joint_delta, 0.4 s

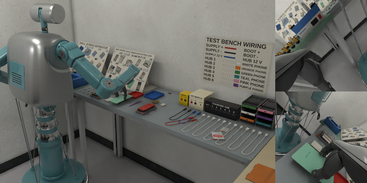R joints 16 51 -8 102 88 -89 -73, 386 -325 842, 0 -1 -100, 1 100 -1, 58, tips 15 13 124, 21 84 126, 4 87 125. L joints -66 -9 23 129 60 -29 -56, 80 305 720, 0 0 -100, -100 -1 0, 96, tips 15 12 123, 21 -106 124, 4 -106 125. Torso joints 295. Base. Camera -846 -1575 1543, 70 62 -36, 66 -75 -1

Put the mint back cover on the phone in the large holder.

R503504503505506495508485t500508499i500496500m500495500 B500500500
